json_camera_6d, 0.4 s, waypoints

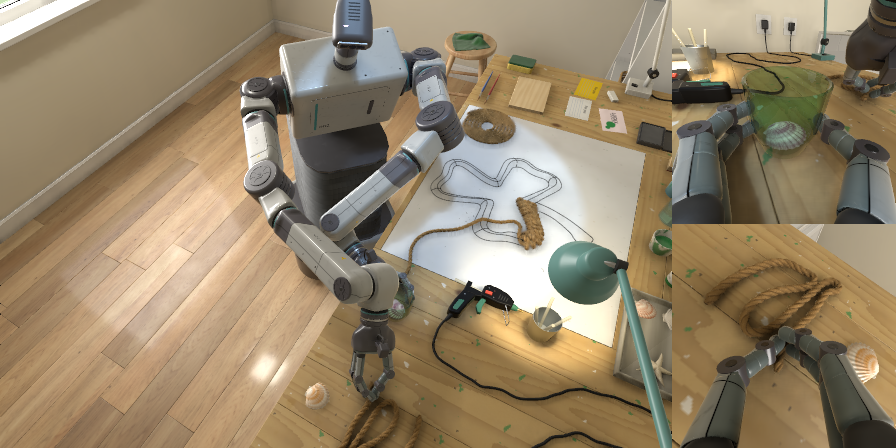R 75 354 897, -3 100 8, -97 -1 -24, 0, tips 0 -8 147, 12 2 146, -12 9 149. L 144 195 1018, 58 72 -39, -82 47 -34, 62, tips 0 41 146, 12 -40 147, -12 -36 146. Camera 945, -4 -63 -77
{"right": {"position": [0.075, 0.354, 0.897], "rotation": [0.233, 0.089, -0.968, -0.972, -0.011, -0.235], "gripper": 0.000, "thumb": [0.000, -0.008, 0.147], "index": [0.012, 0.002, 0.146], "middle": [-0.012, 0.009, 0.149]}, "left": {"position": [0.144, 0.195, 1.018], "rotation": [0.064, -0.514, -0.856, -0.815, 0.467, -0.342], "gripper": 0.062, "thumb": [0.000, 0.041, 0.146], "index": [0.012, -0.040, 0.147], "middle": [-0.012, -0.036, 0.146]}}

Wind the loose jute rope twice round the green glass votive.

{"right": {"position": [0.113, 0.319, 0.894], "rotation": [0.324, 0.079, -0.943, -0.944, 0.094, -0.317], "gripper": 0.000, "thumb": [0.000, -0.001, 0.144], "index": [0.012, 0.000, 0.145], "middle": [-0.012, 0.000, 0.146]}, "left": {"position": [0.144, 0.195, 1.018], "rotation": [0.065, -0.514, -0.855, -0.816, 0.466, -0.343], "gripper": 0.048, "thumb": [0.000, 0.025, 0.143], "index": [0.012, -0.027, 0.145], "middle": [-0.012, -0.022, 0.144]}}
